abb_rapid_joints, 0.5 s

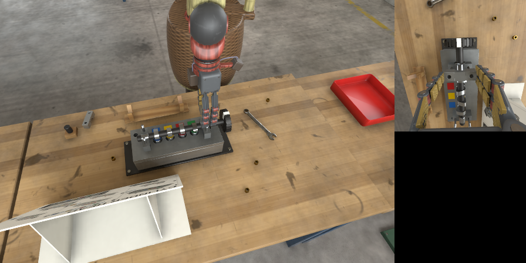R joints -7 15 27 97 0 40 74, 573 66 172, 1 0 -100, 92 38 1, 71. Torso joints 253. Base. Camera 1027 107 705, -57 -8 -82, -14 99 -1
MoveAbsJ [-6.8,14.9,27.2,97.2,-0.1,39.8,74.5], vmax, fine, tool0;
g_MoveTo 71.3;
Set_torso [253.4];
Set_base [0.0,0.0,0.0];

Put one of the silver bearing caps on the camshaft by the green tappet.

MoveAbsJ [-6.8,15.2,27.3,97.2,0.0,39.5,74.4], vmax, fine, tool0;
g_MoveTo 58.1;
